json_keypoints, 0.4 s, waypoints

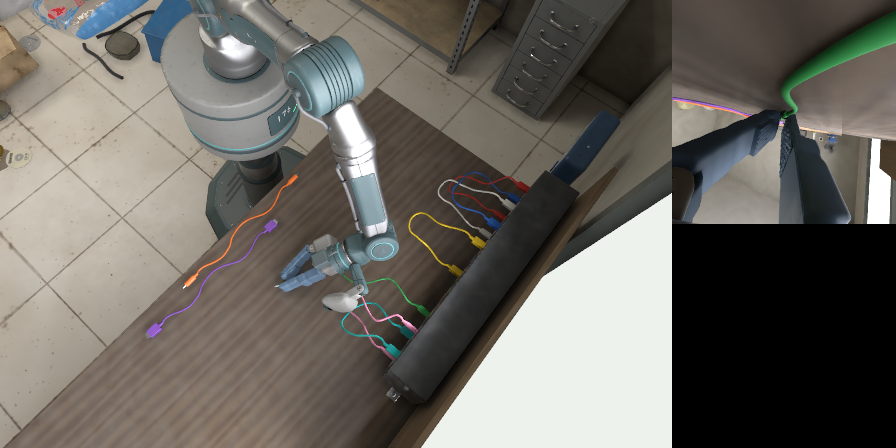R 428 -415 19, -58 -67 -46, 72 -69 10, 7. Base. Camera 658 -609 1067, -18 34 -92, 87 50 1
{"arm": {"points": [497.6, -333.8, 73.6, 418.0, -405.4, 17.6, 437.3, -423.9, 20.4]}, "base": [0.0, 0.0, 0.000]}

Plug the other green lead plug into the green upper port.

{"arm": {"points": [497.0, -334.1, 81.0, 417.6, -405.6, 24.8, 436.5, -423.8, 27.5]}, "base": [0.2, 0.0, 0.000]}
